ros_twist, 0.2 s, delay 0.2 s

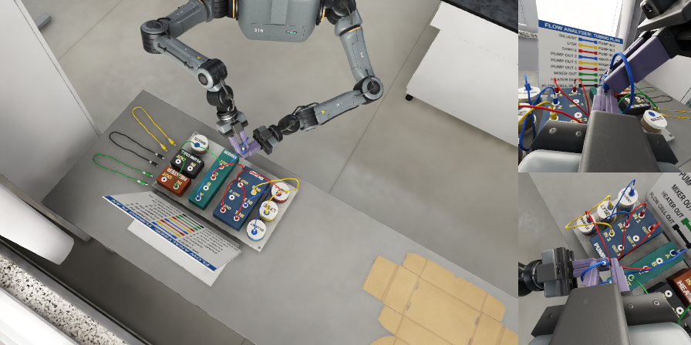R 630 -113 962, 44 36 -82, 63 -78 -1, 24. L 637 -102 924, 63 -78 0, -78 -63 0, 4. Base. Camera 1330 -77 2249, -42 2 -91, -4 100 4

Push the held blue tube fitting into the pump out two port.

right_twist: {linear: {x: 0.000, y: 0.000, z: 0.000}, angular: {x: 0.00, y: 0.00, z: 0.00}}
right_gripper: {position: 0.003}
left_twist: {linear: {x: 0.000, y: 0.000, z: 0.000}, angular: {x: 0.00, y: 0.00, z: 0.00}}
left_gripper: {position: 0.000}
cmd_vel: {linear: {x: 0.000, y: 0.000}, angular: {z: 0.00}}
